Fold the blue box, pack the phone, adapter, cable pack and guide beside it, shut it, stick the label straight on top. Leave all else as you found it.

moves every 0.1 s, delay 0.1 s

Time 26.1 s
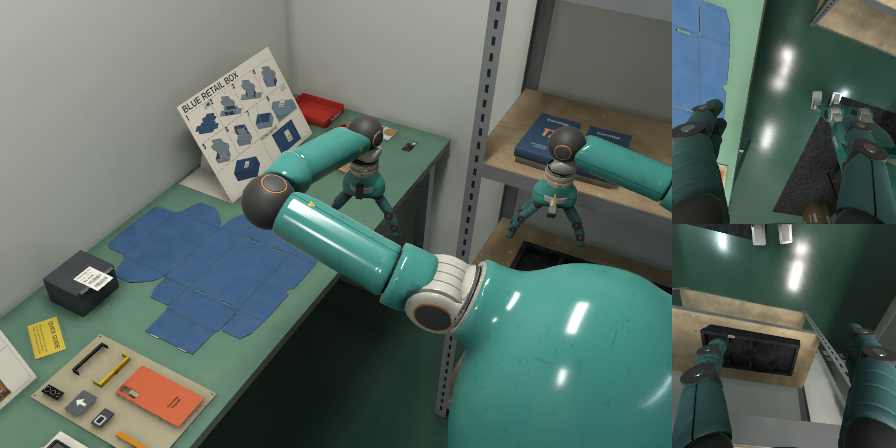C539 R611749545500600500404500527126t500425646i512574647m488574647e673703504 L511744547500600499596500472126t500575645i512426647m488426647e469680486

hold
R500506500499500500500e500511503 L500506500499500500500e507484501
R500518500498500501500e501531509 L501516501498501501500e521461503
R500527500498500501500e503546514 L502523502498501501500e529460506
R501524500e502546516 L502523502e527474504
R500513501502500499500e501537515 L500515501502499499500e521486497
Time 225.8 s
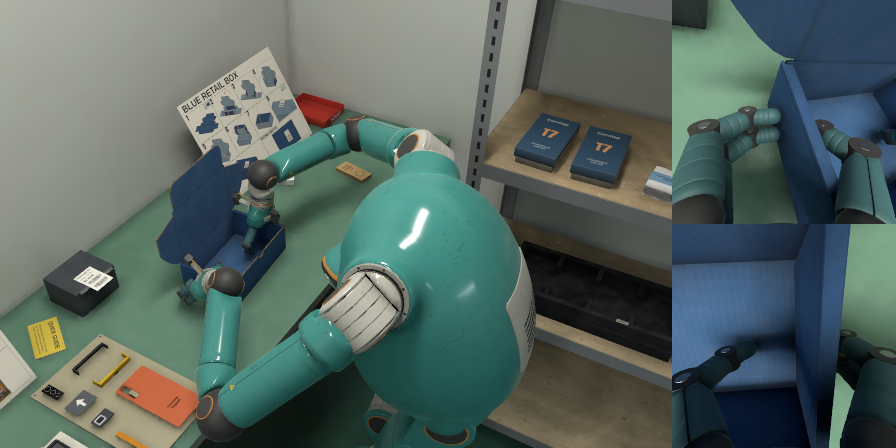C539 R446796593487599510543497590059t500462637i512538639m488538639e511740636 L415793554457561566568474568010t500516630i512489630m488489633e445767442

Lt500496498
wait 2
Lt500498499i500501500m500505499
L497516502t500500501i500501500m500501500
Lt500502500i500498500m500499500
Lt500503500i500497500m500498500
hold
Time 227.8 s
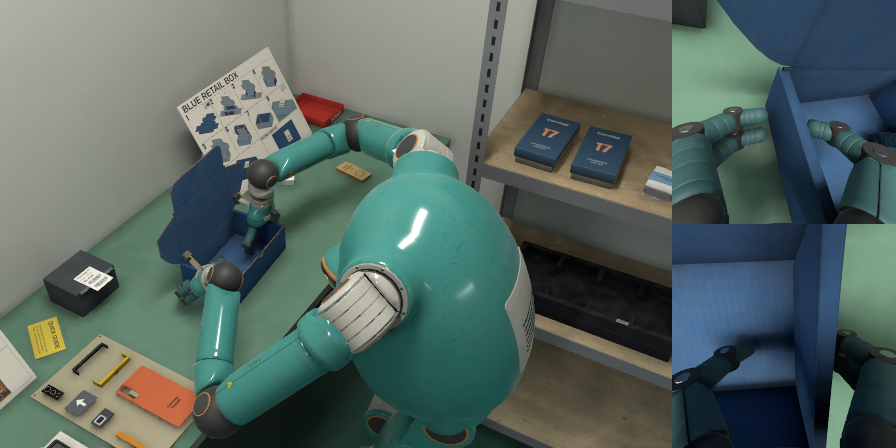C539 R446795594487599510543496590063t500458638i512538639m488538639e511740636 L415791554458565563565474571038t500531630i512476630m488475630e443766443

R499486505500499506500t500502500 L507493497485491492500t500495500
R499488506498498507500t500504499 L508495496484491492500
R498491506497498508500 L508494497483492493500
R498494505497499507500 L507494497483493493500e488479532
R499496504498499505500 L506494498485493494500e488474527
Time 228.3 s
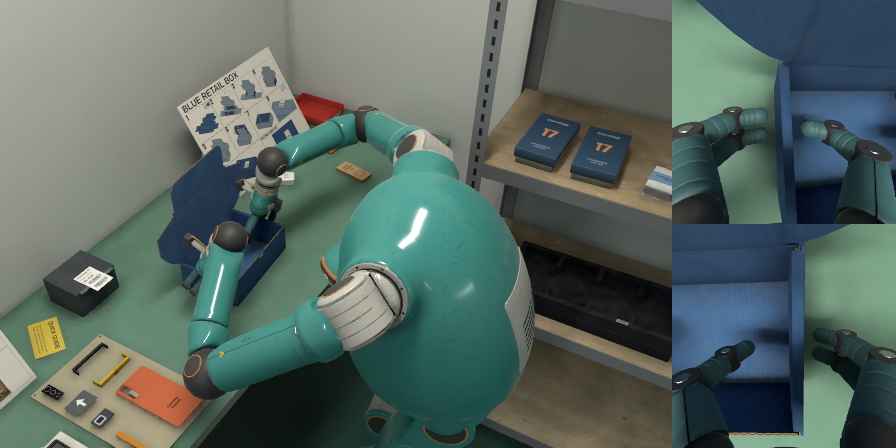C539 R445788597474596507541504591061t500460638i512538639m488538639e517736640 L419787552460585535550489586032t500525629i512476630m488476630e438759459

R499499502499500503500 L504497498491496497500e493483517
R500501500500500501500 L501499499
R501503499
L500500500500500500500
hold
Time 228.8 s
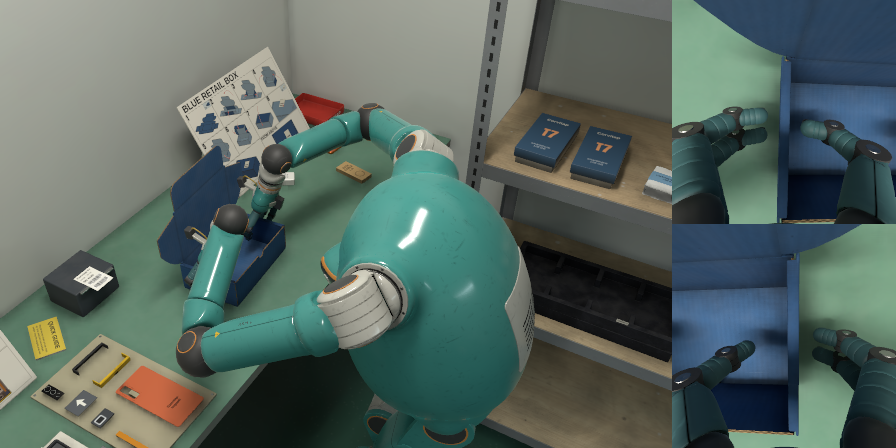C539 R445787597470595506540507591061t500460638i512538639m488538639e520735641 L420785551462590523546497589032t500525630i512476630m488476630e434752466

hold
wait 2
L500502500
L500503500
hold
hold
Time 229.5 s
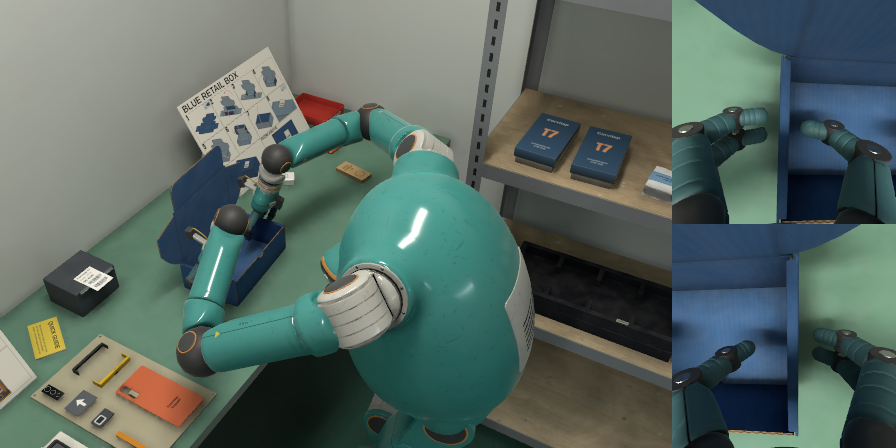C539 R445787597471595506540507591061t500460638i512538639m488538639e520735641 L420786551462590523546497589032t500525630i512476630m488476630e434752466

hold
R503485502499501497500 L503492498498500497500e494489501
R506470505498502494500 L505483496497500494500e488477502
R509466510496507493500 L504477493497500493500e486469499
R514471516494514493500t500498503i500504506m500504506 L503477488497499492500e487471495
R517477522492521494500t500488507i500509507m500509507 L501478482500496492500e489475484
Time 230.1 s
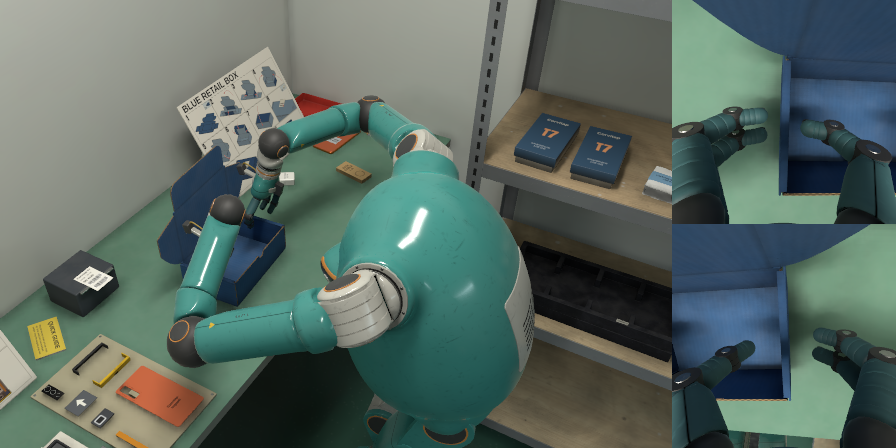C539 R448777599477597504545507589061t500460638i512538639m488538639e520729643 L422780549468593520545497589032t500525630i512476630m488476630e430744466

R519484525491525495500t500486507i500510506m500509506 L499483478504493494500t500505500i500495500m500495500e492485474
R520486527491526495500i500511503m500510503 L496486475507492496500t500510504i500486508m500487508
R520488529492527495500 L495490472507493496500t500513510i500488510m500488510
R519491529494527495500 L493492471507493496500t500512510m500492508
R518494528497527495500 L492494472507492497500t500508507i500494505m500494505
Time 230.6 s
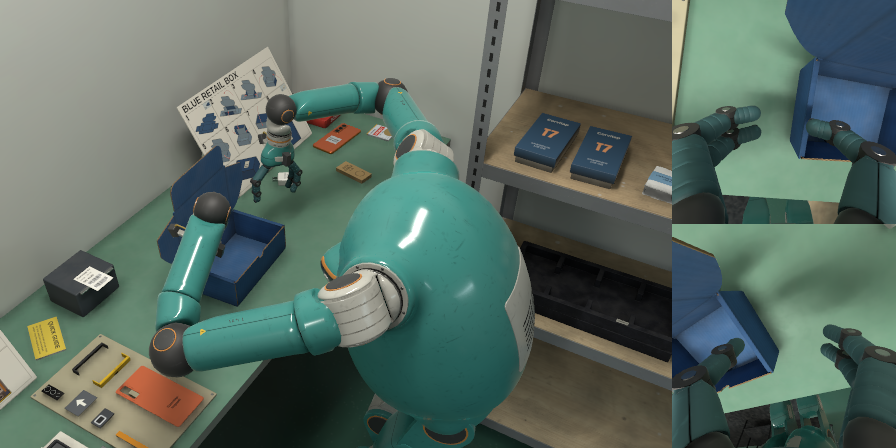C539 R458767613487599496581513558088t500446645i512552646m488551646e533719647 L421770537475594524534485593051t500534633i512466636m488466637e427737452

R517497527499528495500 L490496472507491497500i500496503
R516499527501528495500 L489498472507492498500
R515501527502528495500 L487501473506493499500
R514501527502527495500 L486503475506493499500
R512501523501523495500 L487503479505493499500
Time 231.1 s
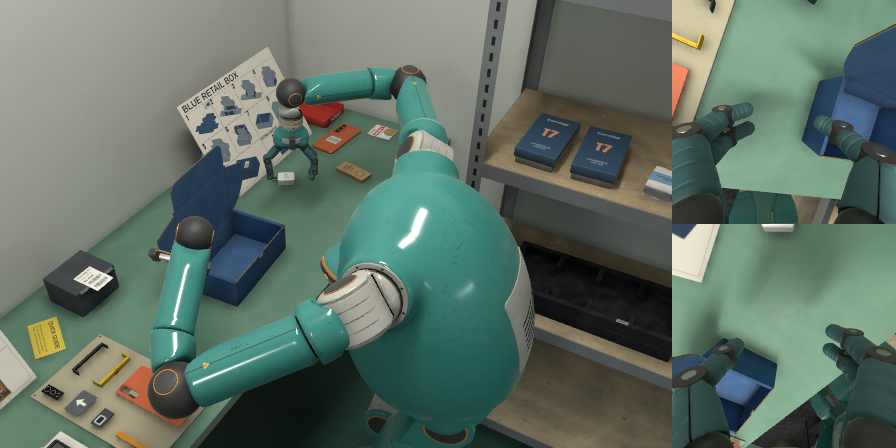C539 R467765629495600498600505508090t500446645i512553646m488552646e543712648 L415768522475591532519472594065t500542641i512460642m488460642e431739432

R509501517501518496500 L490503484504495499500
R505500509501510498500 L494502491502497500500
L498501497501499500500
hold
R500501500
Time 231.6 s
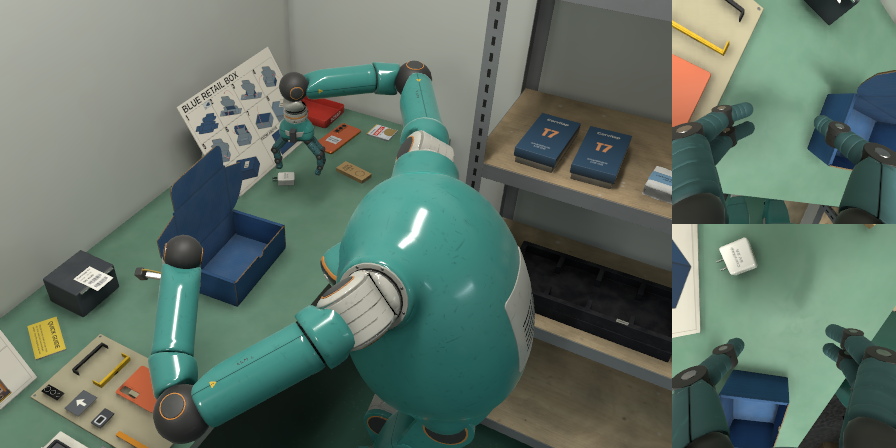C539 R471765636500600500598500481090t500446645i512553646m488552646e546709648 L411769514473589536511465593065t500541641i512460642m488460642e434740423

hold
hold
R500499500
L500499501
hold
L500500500
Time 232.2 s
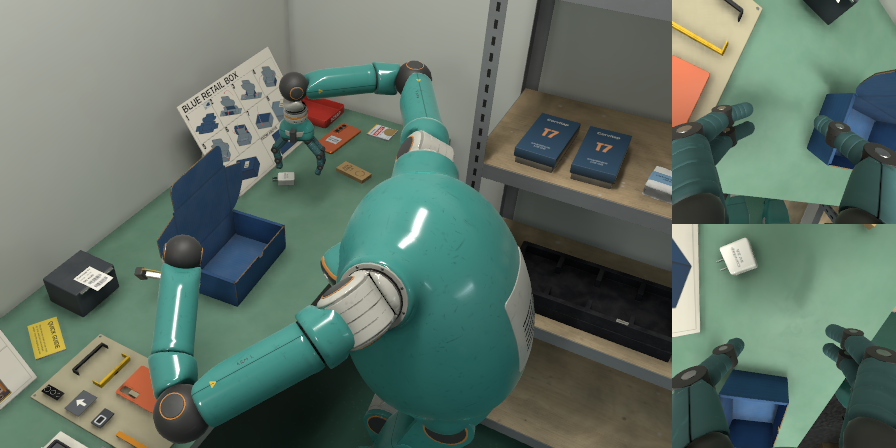C539 R471765636500600500598500481090t500446645i512553646m488552646e546709648 L411769515473589536511465593065t500541641i512460642m488460642e434740423

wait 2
Re501497500
Re499488499
Re501485499
Re501483499
Re500485499
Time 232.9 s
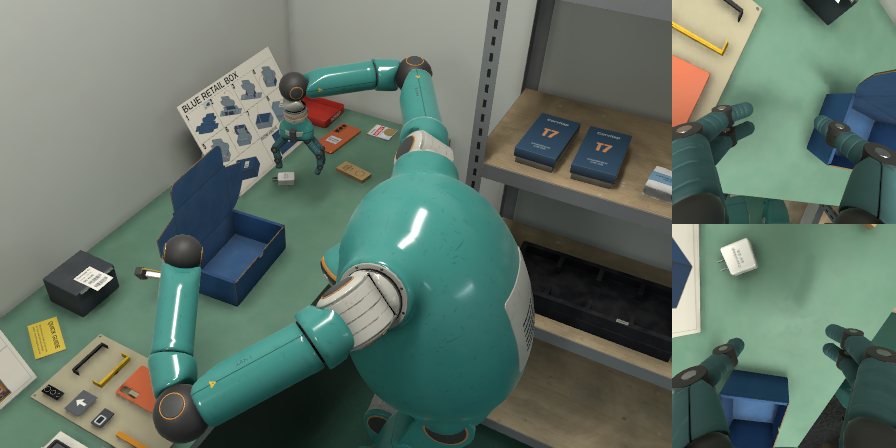C539 R471765637500600500598500481090t500446645i512553646m488552646e546705647 L411769515473589537511465593065t500541641i512460642m488460642e434740423

R500498501e501487499
Re500489498 Le501498499
R500502500499500500500e499490498
Re500491498
hold
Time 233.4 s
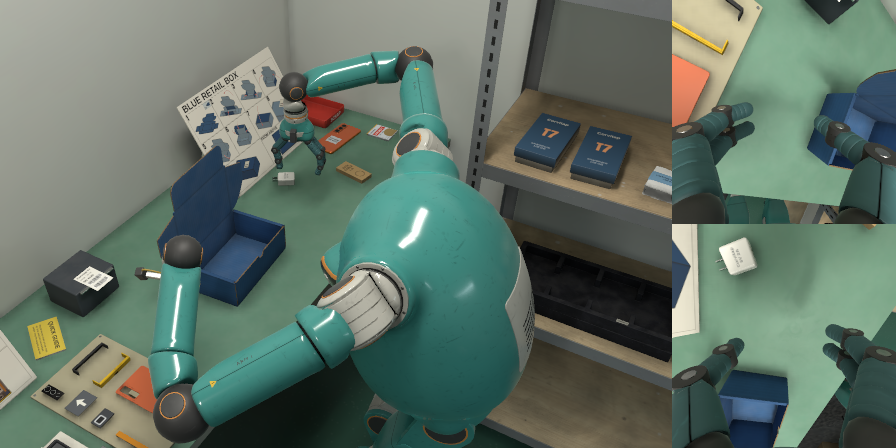C539 R471766636500600500598500482090t500446645i512553646m488552646e545698646 L411769515474589536511465593065t500541641i512460642m488460642e434740423

Re500495499
hold
hold
hold
hold
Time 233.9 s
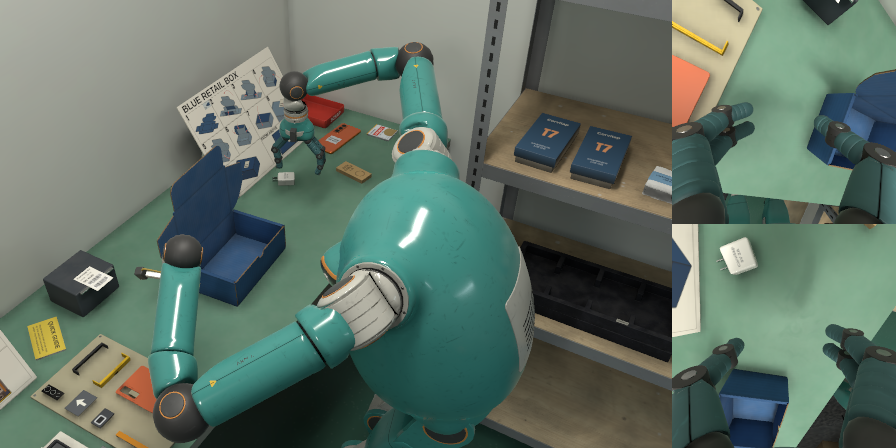C539 R471765636500600500598500482090t500446645i512553646m488552646e545696646 L411769515474589536511465593065t500541641i512460642m488460642e434739423

hold
B500498501
B502492505
B504484511
B505476515
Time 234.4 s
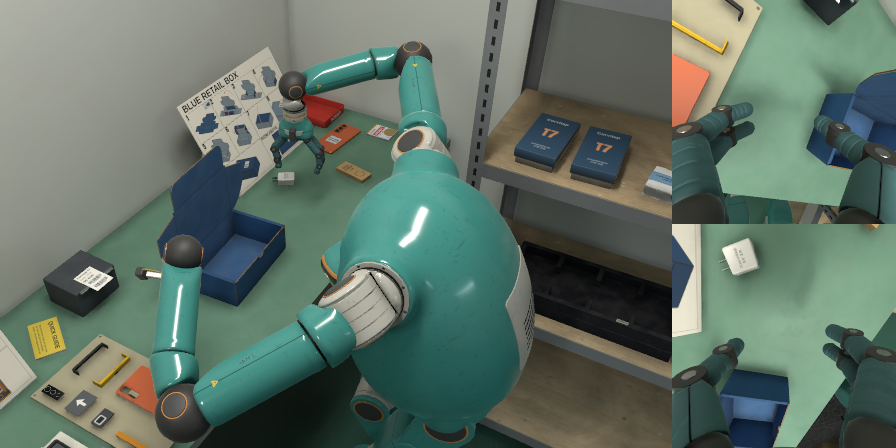C539 R470765637500600500598500483090t500446645i512553646m488552646e545696647 L411769515473589536510465593065t500541641i512460642m488460642e435739424

B506472518
B506471519
B505473518
B504477514
B503484510
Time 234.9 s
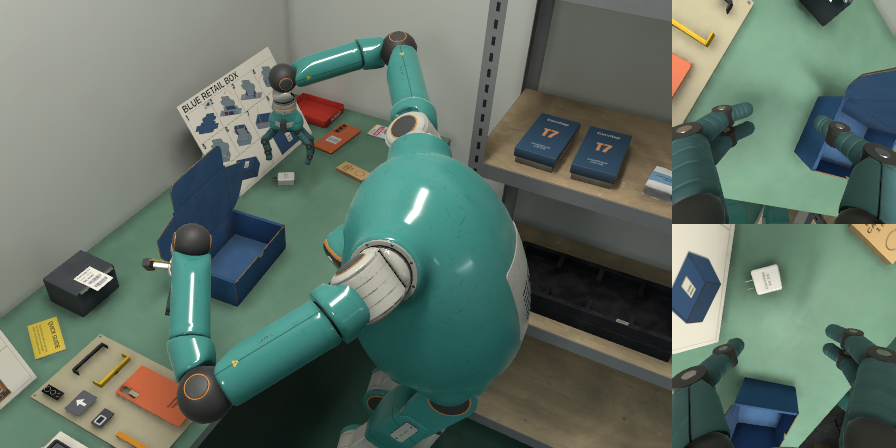C539 R463766649500600500599500489090t500446645i512553646m488552646e537696662 L412769522471589534504465594065t500541641i512460642m488460642e442739432

B502493505
hold
hold
hold
hold
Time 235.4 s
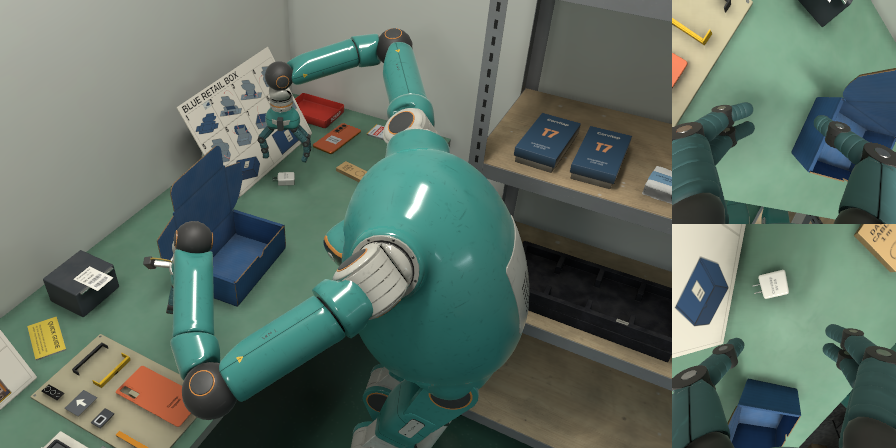C539 R462765650500600500600500491090t500446645i512553646m488552646e534696666 L412769523470589534503465594065t500541641i512460642m488460642e444739434

hold
R500500500
hold
hold
hold
R507502513500504500500
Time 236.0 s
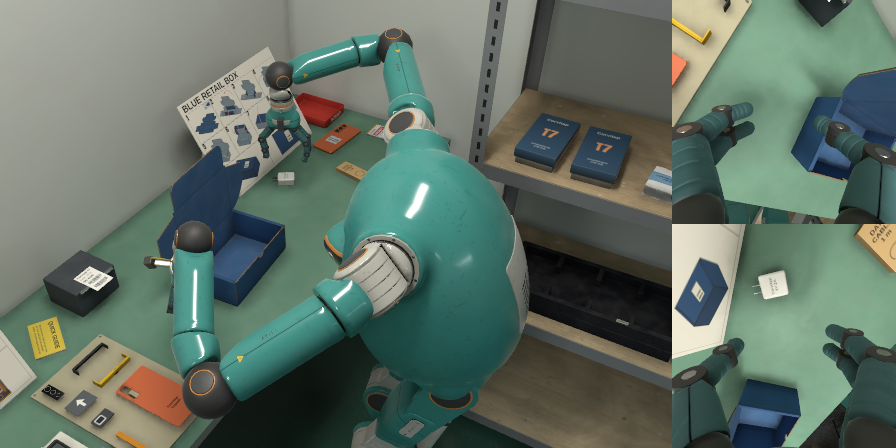C539 R462765650500600500600500491090t500446645i512553646m488552646e535696666 L412769523470589534503465594065t500541641i512460642m488460642e444739434

R515503528500508500500
R522504538500510500500
R525505542500511500500
R525505544500512500500
R525505545500512500500
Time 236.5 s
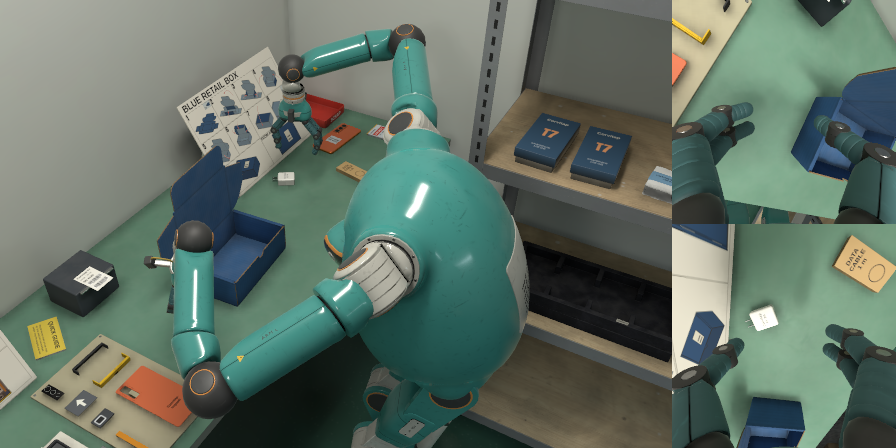C539 R470767666500600500597500476090t500446645i512553646m488552646e544692665 L413769524470589534503465594065t500541641i512460642m488460642e444739434

R525505545500512500500
R524505545501513500500
R525506544501513500500
R524506544500512500500
R522508545500511500500
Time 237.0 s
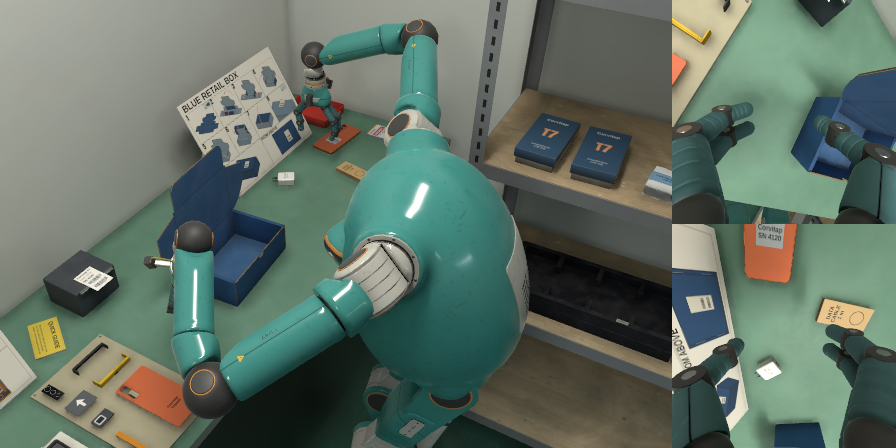C539 R484770691500600500589500454090t500446645i512553646m488552646e550689664 L412769523470589534503465594065t500541641i512460642m488460642e444739434

R520512545501509500500
R517516545501505500500
R514518544
R509516536
R506512525
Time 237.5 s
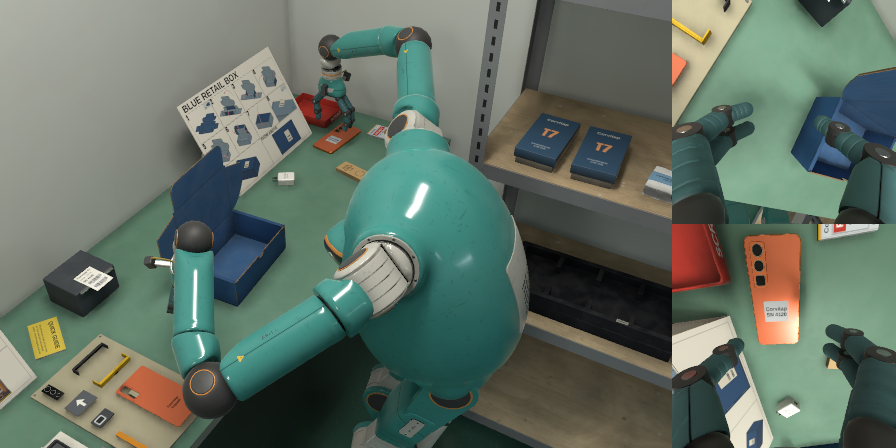C539 R494778716500600499582500443090t500446645i512553646m488552646e545696666 L413769523470589534503465594065t500541641i512460642m488460642e444739434

R503507513
hold
hold
hold
hold
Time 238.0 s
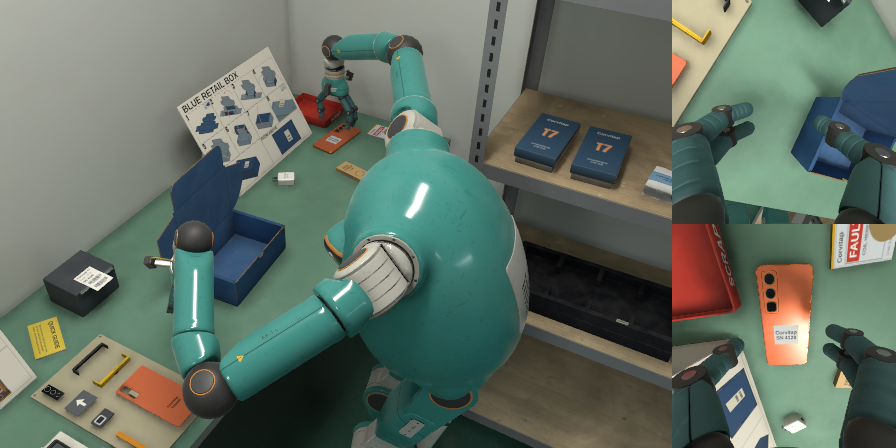C539 R496781722500600500582500443090t500446645i512553646m488552646e541701667 L412769523470589534503465594065t500541641i512460642m488460642e444739434

hold
R499499500
hold
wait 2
R501518500
R502535499500501500500
